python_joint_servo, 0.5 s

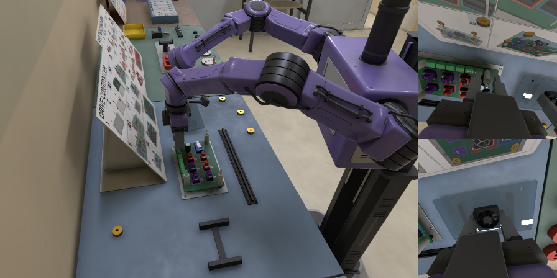R joints 105 36 64 84 -49 -89 56, 572 -193 37, 0 0 -100, 24 -97 0, 52. L joints 120 -4 39 67 -15 -74 77, 571 12 55, 0 0 -100, 23 -97 0, 28. Torso joints 657. Base. Camera 478 766 696, 0 -77 -64, -100 -2 3
right.servo_j([1.838, 0.624, 1.117, 1.462, -0.858, -1.559, 0.975])
right.gripper.move(0.052)
left.servo_j([2.086, -0.066, 0.683, 1.174, -0.269, -1.299, 1.348])
left.gripper.move(0.028)
torso.move(0.657)
base.move(0.000, 0.000, 0.000)

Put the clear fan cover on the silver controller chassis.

right.servo_j([1.893, 0.623, 1.120, 1.472, -0.802, -1.611, 1.000])
right.gripper.move(0.042)
left.servo_j([2.137, -0.048, 0.696, 1.189, -0.235, -1.347, 1.356])
